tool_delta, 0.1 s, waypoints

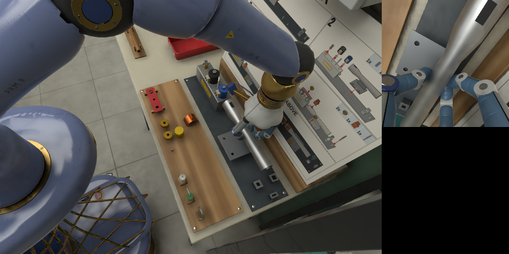R 171 539 293, -4 100 -1, 92 5 38, 12, tips 0 -29 146, 6 4 144, -4 4 145. Base. Camera 593, 2 87 50, 100 -2 0

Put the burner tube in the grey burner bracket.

R501501503498500499502t500523489i477486481m524484479 B500500500
